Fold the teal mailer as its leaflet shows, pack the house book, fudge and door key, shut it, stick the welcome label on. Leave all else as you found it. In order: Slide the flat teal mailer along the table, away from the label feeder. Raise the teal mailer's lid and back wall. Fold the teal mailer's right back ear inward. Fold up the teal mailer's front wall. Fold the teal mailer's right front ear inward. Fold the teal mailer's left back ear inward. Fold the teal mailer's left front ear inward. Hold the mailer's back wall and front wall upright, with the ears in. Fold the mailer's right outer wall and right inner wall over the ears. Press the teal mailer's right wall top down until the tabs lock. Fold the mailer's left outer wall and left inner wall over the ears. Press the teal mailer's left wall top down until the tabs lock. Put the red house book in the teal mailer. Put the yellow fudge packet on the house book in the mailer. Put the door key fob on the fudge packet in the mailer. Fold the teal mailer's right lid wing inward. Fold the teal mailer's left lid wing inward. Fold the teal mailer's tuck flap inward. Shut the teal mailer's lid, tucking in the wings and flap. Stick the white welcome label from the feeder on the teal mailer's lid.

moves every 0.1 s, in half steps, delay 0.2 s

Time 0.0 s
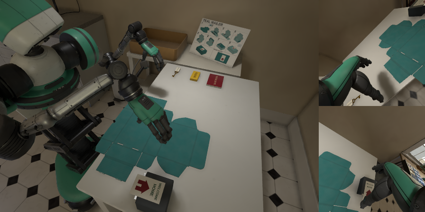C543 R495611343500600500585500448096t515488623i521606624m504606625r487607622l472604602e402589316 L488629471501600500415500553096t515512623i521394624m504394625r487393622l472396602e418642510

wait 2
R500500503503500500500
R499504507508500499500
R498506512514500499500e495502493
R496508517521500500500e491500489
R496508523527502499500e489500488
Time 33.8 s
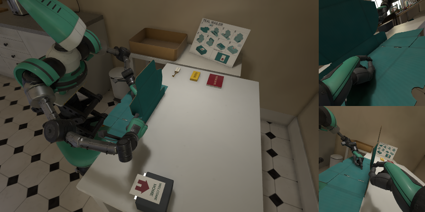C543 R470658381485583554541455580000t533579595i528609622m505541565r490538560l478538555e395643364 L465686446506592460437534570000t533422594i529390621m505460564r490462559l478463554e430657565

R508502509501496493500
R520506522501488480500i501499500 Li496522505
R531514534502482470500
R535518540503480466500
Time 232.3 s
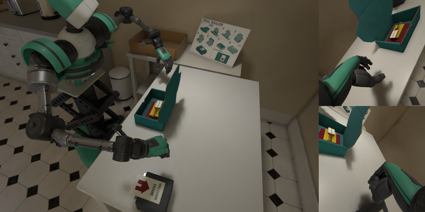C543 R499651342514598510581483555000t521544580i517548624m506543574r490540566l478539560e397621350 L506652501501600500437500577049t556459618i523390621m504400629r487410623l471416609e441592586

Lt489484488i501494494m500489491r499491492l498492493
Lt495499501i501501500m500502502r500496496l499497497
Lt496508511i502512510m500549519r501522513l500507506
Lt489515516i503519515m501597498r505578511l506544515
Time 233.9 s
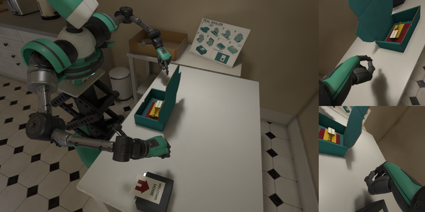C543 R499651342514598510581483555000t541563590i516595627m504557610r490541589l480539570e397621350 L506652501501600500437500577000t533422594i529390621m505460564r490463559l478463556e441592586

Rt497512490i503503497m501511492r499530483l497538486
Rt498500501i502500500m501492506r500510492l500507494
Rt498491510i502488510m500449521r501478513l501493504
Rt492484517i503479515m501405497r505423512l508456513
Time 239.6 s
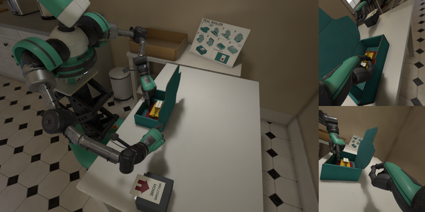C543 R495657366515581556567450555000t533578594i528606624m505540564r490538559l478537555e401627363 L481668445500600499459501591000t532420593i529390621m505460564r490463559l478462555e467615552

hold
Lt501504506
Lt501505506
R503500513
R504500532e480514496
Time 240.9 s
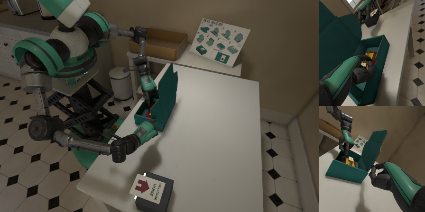C543 R489657375530583547554444563000t533578594i526606624m505540564r490538559l478537555e387634360 L481668444500600498459501591000t532422594i529390621m505460564r490463559l478462555e467615552

R495492559500530497500i504505496e435500490
R502490557501536498500i504503497e445492488 Lt501506507
R512492552501538498500i504505497 Le503496497
R520492545500540500500i503506498
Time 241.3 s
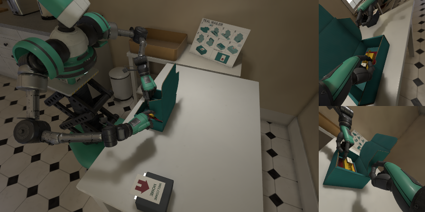C543 R486656385543582538561443555000t533578594i528607620m505540564r490538559l478537555e372638358 L481668444500600499459501591000t532422594i529390621m505460564r490463559l478462555e467615552

R526494537500540500500i502505499
R528496532501536498500i501506499
R531496526503530497500i500504500
R533498517501522498500 Lt501506507
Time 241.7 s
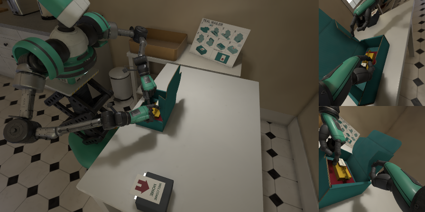C543 R490655393551583524574443536000t533578594i530609619m505540564r490538559l478537555e366634356 L481668444500600499459501591000t533422594i529390621m505460564r490463559l478462555e467614552

R532502509500518500500
R529504506500516500500i500502500
R522504502500514500500i499502500
hold
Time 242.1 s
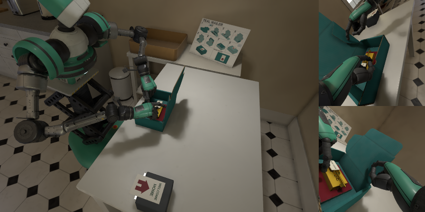C543 R496655397555582517578443524000t533578594i530611620m505540564r490538559l478537555e370640360 L481668444500600499459501591000t533422594i529390621m505460564r490463559l478462555e467614552

R494502495500494500500
R472498490500480500500
R459498481499470502500i499501500
R457500474500468503500i498500500e473430451
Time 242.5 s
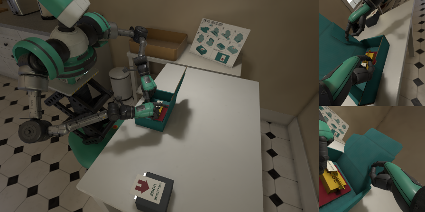C543 R496655397556582517578442524000t533578594i530611620m505540564r490538559l478537555e371643363 L481668444500600498459501591000t533422594i529390621m505460564r490463559l478462555e467614552

R459504468500466503500i498500501e475466479
R462504468500462503500i499499501e484500500
R464502459500458500500
R468502445502458501500
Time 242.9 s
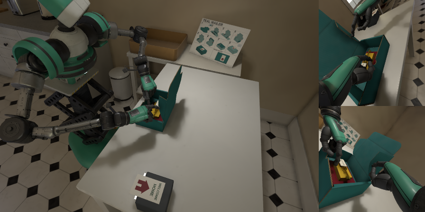C543 R487656392550582528571443541000t533578594i528612621m505540564r490538559l478537555e365631354 L481668444500600499459501591000t533422594i529390621m505460564r490463559l478462555e467614552

R475498443503464500500i501499500
R486498464500478500500
R496498486500490500500
R501500498
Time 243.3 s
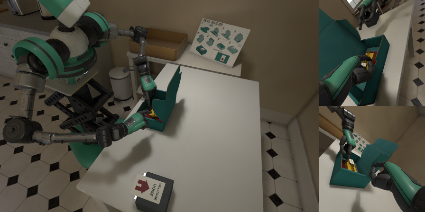C543 R481655383541582540558442558000t533578594i529610621m505540564r490538559l478537555e366633355 L481668444500600499459501591000t533422594i529390621m505460564r490463559l478462555e467614552

hold
Lt500507508
hold
L499504502
L498496499
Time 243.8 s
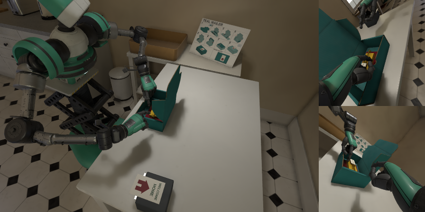C543 R481655382540582541557443559000t533578594i529610621m505540564r490538559l478537555e368633355 L481668444500600498459501591000t533422594i529390621m505460564r490463559l478462555e467614552

L497484497
L497476500t500505505
R484494513494506508500 L502464528496504499500
R464490527484512516500 L510456566486506498500t500496495
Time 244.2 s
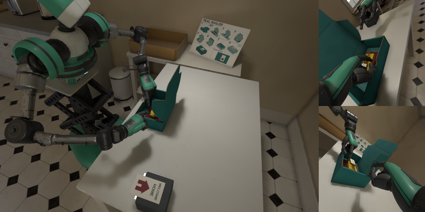C543 R481656382540582541557443559000t533578594i529610621m505540564r490538559l478537555e368633355 L481666444500600500458500591000t533427601i529390621m505460564r490463559l478462555e468613551

R453488544479516522500 L519456592480508499500t500494494
R455488554479516525500 L527460596479510500500t500495494
R467492558481516526500 L538470589479512500500t500497497
R477496562481516526500 L544482584479512500500
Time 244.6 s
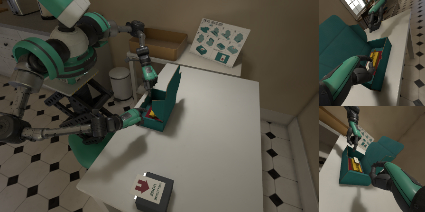C543 R474654388533590529568456559000t533578594i529610621m505540564r490538559l478537555e361626351 L484658457501599490462510592000t533424597i529390621m505460564r490463559l478462555e461608564

R488500563485516521500 L549490572482508500500
R500502562489514517500 L546496557486506501500
R507506560493512515500 L544498544487508503500
R509506560494512513500 L542500543489508504500
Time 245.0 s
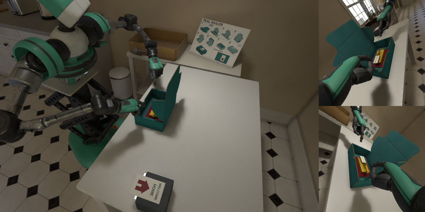C543 R469654400520597514579475555000t533578594i529610621m505540564r490538559l478537555e362619348 L493654472500597476468523592000t533422595i529390621m505460564r490463559l478462555e448602579

R511508559493512512500 L546500541490506502500
R512508557493510512500e559528520 L549500538490506502500
R512510554493510512500e562524523 L553500537489506501500
R513510553493512512500 L553500537489508501500
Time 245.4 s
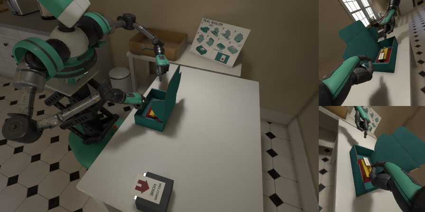C543 R471656412512599508586486550000t533578594i529610621m505540564r490538559l478537555e372626351 L502654481498595469471529591000t533422595i529390621m505460564r490463559l478462555e445601581

R510520545493512512500 L564502533486508501500e520514483
R506534534493510512500 L576506527482510503500e537524466
R502544520495506509500 L586510510479514509500e559540440
R502546507 L586514488480520515500e577552408
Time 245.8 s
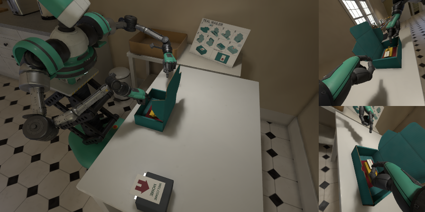C543 R473659421503600502590496543000t533578594i529610621m505540564r490538559l478537555e385631357 L514654488495592461475537590000t533422595i529390621m505460564r490463559l478462555e448604579

R500538500 L578514472482522516500e580550387
R500526497500500500500 L567512470486520514500e570542376
R498516499 L551510464488514511500e558532379
Rt500499501 L524510450494508508500e532524412
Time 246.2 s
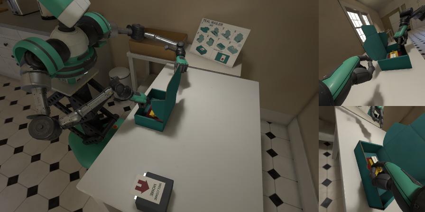C543 R473667423500600500591500542000t533578594i529610621m505540564r490538559l478537555e386634359 L530657485480584450484547587000t533422595i529390621m505460564r490463559l478462555e461613562

L505506439
R500508500t500498503 L498502456
Rt500497504
hold
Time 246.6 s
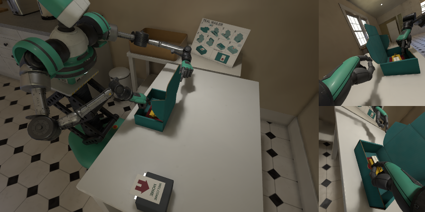C543 R473668423501600501591499542000t533580592i529610621m505540564r490538559l478537555e385635359 L534658474474581448486550585000t533422595i529390621m505460564r490463559l478462555e469618543

Rt500497505
Rt501496505
Rt501496505
Rt501496506 L503502500
L504502501
Rt500495506
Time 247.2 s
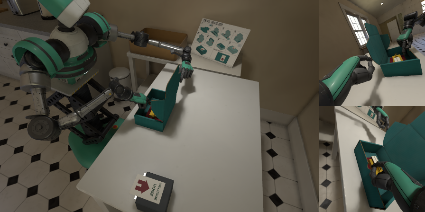C543 R473668423501600501591499542000t533579593i529610621m505540564r490538559l478537555e385635359 L534658474474581448486550585000t533422595i529390621m505460564r490463559l478462555e469618543

hold
Rt500495506
hold
Rt500495506
Le497516495
Rt501494507 L500502500e493526489
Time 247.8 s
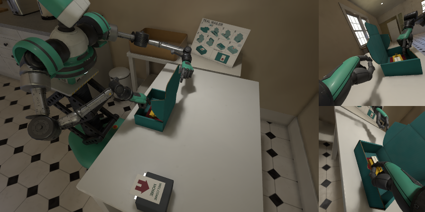C543 R473667423501600501591498542000t532579593i529610621m505540564r490538559l478537555e385635359 L535658474474581448486550585000t533422595i529390621m505460564r490463559l478462555e469618543

Le492530485
Le492526485
Le493526484
Rt500494507 Le494524482
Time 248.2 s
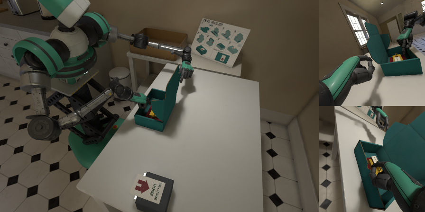C543 R473667423501600501591498542000t533579594i529610621m505540564r490538559l478537555e385635359 L535658474474581448486550585000t533422595i529390621m505460564r490463559l478462555e468622541

Le494522479
Le494522476
Rt500493507 L500502500e495520475
L494504495e490522484
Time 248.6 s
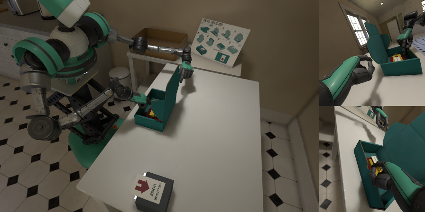C543 R473667423501600501591498542000t533579594i529610621m505540564r490538559l478537555e386635359 L535658474474581448486550585000t533422595i529390621m505460564r490463559l478462555e467627537

L486506486500500494500
L476506488497502487500
L470504501497504479500
L465502510493506474500
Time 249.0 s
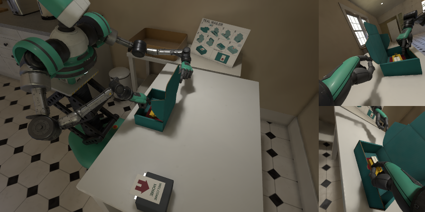C543 R473667423501600501591498542000t533578594i529610621m505540564r490538559l478537555e386635360 L533659473475582448487551585000t533422595i529390621m505460564r490463559l478462555e465632534

L461504506492506469500
L457504495493500471500
L453502481495490478500
L452498470497480487500
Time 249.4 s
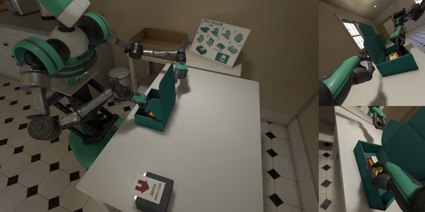C543 R473667423501600501591498542000t533577594i529610621m505540564r490538559l478537555e386635359 L527659473488583445498555584000t533422595i527390621m505460564r490463559l478462555e457639541

L456498463498472496500i503498500
Rt501495507 L462496458500466500500
L472496456500462500500i503497499
L483494455500462500500
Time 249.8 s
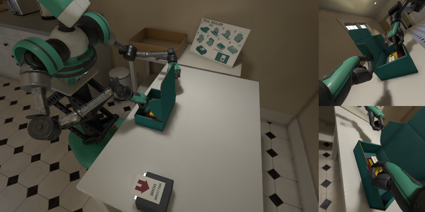C543 R473667423501600501591498542000t533577594i529610621m505540564r490538559l478537555e386635359 L519659468504582443494557582000t533422595i528392622m505460564r490463559l478462555e445647549

L490496455500462500500
L499496457500462500500
L505498460500466500500i501496498
L511500465499472502500i500496498
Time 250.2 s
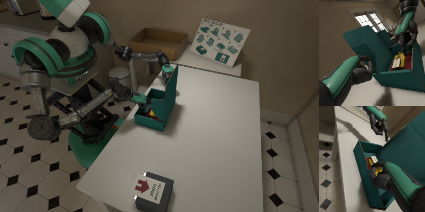C543 R473667423501600501591498542000t533578595i529610621m505540564r490538559l478537555e385635359 L515658460519582446474557578000t533422595i530392622m505460564r490463559l478462555e436651553

Rt500494507 L516502469499478502500i500495498
L516504474500482500500
L515504479503486500500
L512504486502490501500i499497499
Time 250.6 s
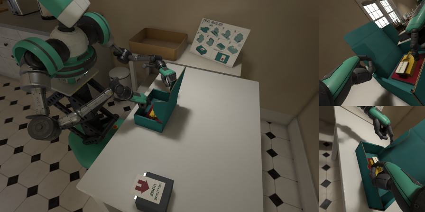C543 R473667423501600501591498541000t533578594i529610621m505540564r490538559l478537555e386635359 L516657453529582450459558570000t533422595i530391621m505460564r490463559l478462555e434654549

L506504492500494500500
L498502509500506500500i498498499
L487498528500520500500
Rt501493508 L482496543502532501500i498499499
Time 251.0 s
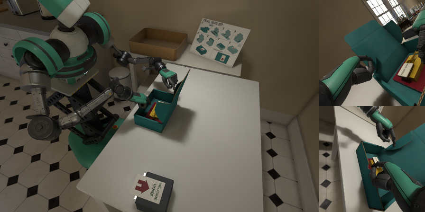C543 R473667423501600501591498541000t532579594i529610621m505540564r490538559l478537555e386635359 L518658450532582452454558567000t533422595i530389621m505460564r490463559l478462555e434656544

L480498549502536501500i499499500
L484500550500540500500
L489502551500542500500i500501500
L502500557499544502500
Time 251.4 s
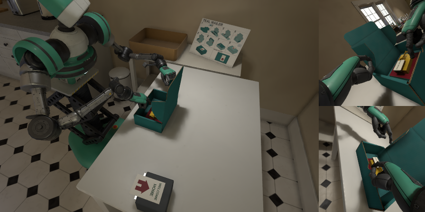C543 R473667423501600501591498541000t532579594i529610621m505540564r490538559l478537555e386635359 L515657457524582448467557575000t533422595i528388620m505460564r490463559l478462555e436650554

L516498565499544502500i501501500
L517496554497534500500i501501501
Rt501492508 L511498527
hold
